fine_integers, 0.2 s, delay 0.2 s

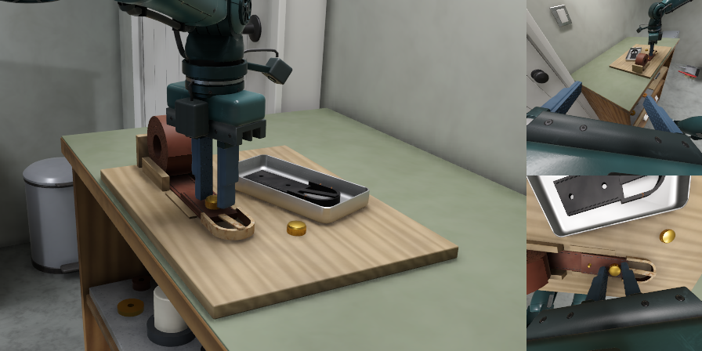R 386 -361 44, 1 -1 -100, 17 -99 1, 26. L 352 161 217, 49 -80 -33, -85 -36 -38, 110. Base. Camera -15 -941 329, 59 73 -35, 78 -62 4
38562,-36136,4352,31207,2690,109,2564,35189,16108,21687,17446,-15278,15626,11000,0,0,0

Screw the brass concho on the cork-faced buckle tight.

38565,-36130,4335,30992,4470,46,964,35179,16101,21689,17443,-15276,15629,11000,0,-1,-1
